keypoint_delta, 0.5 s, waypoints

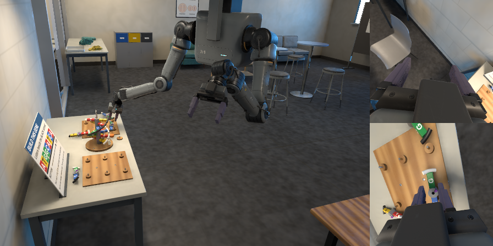R -493 788 1830, -32 92 21, 93 27 24, 32. L 81 365 897, -34 65 -67, -89 0 45, 94. Base. Camera 854, 1 40 92, 100 -4 0

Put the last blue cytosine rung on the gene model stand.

R482542510505503500505501500 L500500500 B500500500
